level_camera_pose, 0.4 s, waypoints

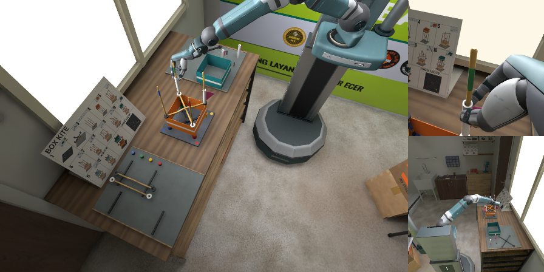R -154 828 762, -25 83 -50, -89 0 45, 2, tips 15 33 125, 16 57 126, 6 42 67. Base. Camera 1076, -3 88 48, 100 3 0
R461707441475583450411500545002t500500500i500500500m500500500 B500500500

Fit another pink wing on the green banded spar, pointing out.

R461713441475583450411500545000t501505499i501495498 B500500499
